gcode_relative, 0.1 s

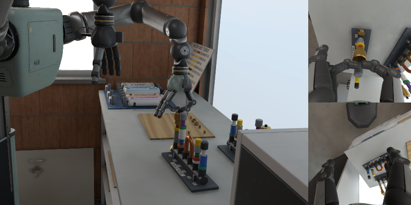R 358 -66 361, 0 0 -100, 0 100 0, 126, tips 0 -75 145, 23 74 147, 0 74 147, -23 74 147. L 564 191 182, 5 -15 -99, 87 49 -2, 0, tips 0 12 124, 23 -82 144, 0 -4 118, -23 -85 142. Base. Camera 711 -1074 573, -18 95 -27, 98 20 4

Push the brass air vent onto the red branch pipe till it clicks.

T1 G91 G1 X0.7 Y0.0 Z-0.2
T2 G91 G1 X0.4 Y0.0 Z11.7
T2 M100 (thumb) 0.0 4.0 3.0
T2 M100 (index) 0.0 -5.7 -2.8
T2 M100 (middle) 0.0 -5.0 3.0
T2 M100 (ring) 0.0 -4.6 -2.9
